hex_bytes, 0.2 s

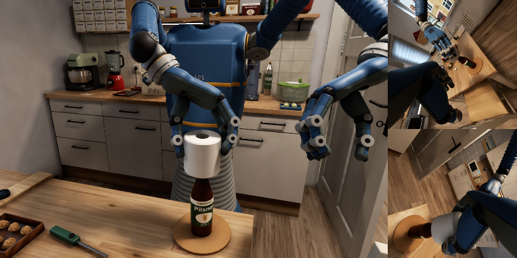R 26 260 603, 8 89 -45, 98 0 17, 91, tips 27 13 198, 37 130 200, 7 129 200, -22 124 194. L 340 231 523, -3 90 -44, 100 2 -2, 84, tips 26 -20 198, 37 -130 200, 7 -130 200, -22 -131 194. Camera 1293, 0 32 95, 100 0 0

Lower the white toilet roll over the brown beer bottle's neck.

8197FF83D80080080081480080080080080080080080080080080080080080080080080080073F800800800800800800800800800800800800
